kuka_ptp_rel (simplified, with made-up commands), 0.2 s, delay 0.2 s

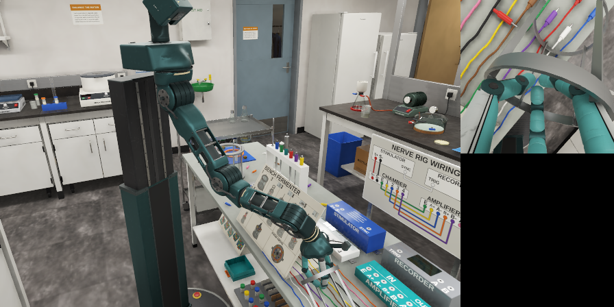R joints 5 35 54 35 -65 89, 660 -12 115, 30 -15 -94, -35 -94 4, 7, tips 0 -12 153, 10 6 152, -11 6 153. Torso joints 798. Base. Camera 895 -800 875, -54 75 -38, 81 58 -2

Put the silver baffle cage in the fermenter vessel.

PTP_REL {A1 0.16, A2 1.42, A3 -2.65, A4 -0.29, A5 0.68, A6 -1.78}
GRIP(7.6)
